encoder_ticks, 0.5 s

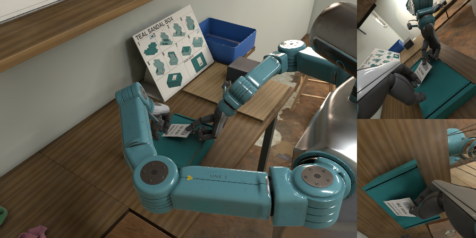R joints 83 32 -90 117 -129 59 68, 495 -3 111, 80 53 -28, -37 5 -93, 0, tips 15 39 125, 17 51 125, 6 44 69. L joints 89 31 -78 76 107 -68 -42, 544 95 146, 0 0 -100, -12 99 0, 25, tips 15 -27 125, 21 -67 126, 4 -67 125. Torso joints 339. Base. Camera 24 723 853, 45 -63 -62, -82 -58 -1
2998,2410,1019,3382,584,2725,2823,0,15,39,125,17,51,125,6,44,69,3063,2402,1158,2914,3263,1273,1565,25,15,-27,125,21,-67,126,4,-67,125,339,0,0,2048

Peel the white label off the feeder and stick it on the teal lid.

3009,2399,1024,3356,659,2734,2797,0,15,43,123,17,47,124,6,44,69,3044,2262,1125,2812,3227,1333,1585,26,15,-26,125,21,-67,126,4,-68,125,338,0,0,2048
